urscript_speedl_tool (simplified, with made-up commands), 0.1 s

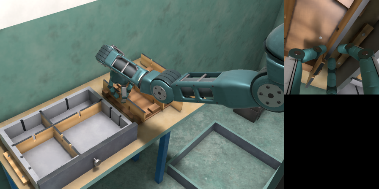R -43 838 952, 0 100 0, -74 0 -67, 27, tips 0 -21 152, 20 11 153, -19 11 153. Base. Camera 895, 3 65 76, 100 -5 0

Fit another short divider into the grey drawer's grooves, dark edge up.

speedl(in_tool([-0.001, -0.003, 0.010, 0.00, 0.00, 0.00]), a=5)
rq_move(223)
set_thumb([0.000, 0.019, 0.000])
set_index([-0.013, -0.008, 0.001])
set_middle([0.016, -0.009, 0.001])
set_base([0.000, 0.000, 0.00])
